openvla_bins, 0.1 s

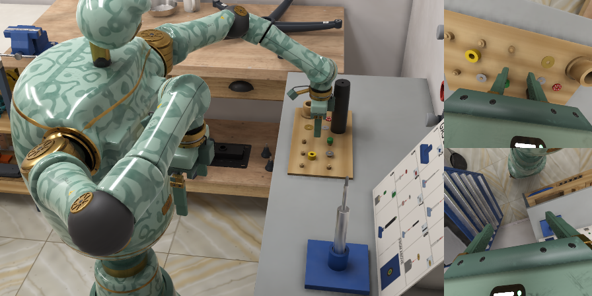R -58 80 1139, 4 80 60, 28 -58 76, 110. L 299 -60 1823, 4 80 60, 18 -60 78, 40. Base. Camera 1099, -4 -80 -60

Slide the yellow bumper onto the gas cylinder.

128 128 128 128 128 128 255 127 130 124 128 128 128 92 128 128 128
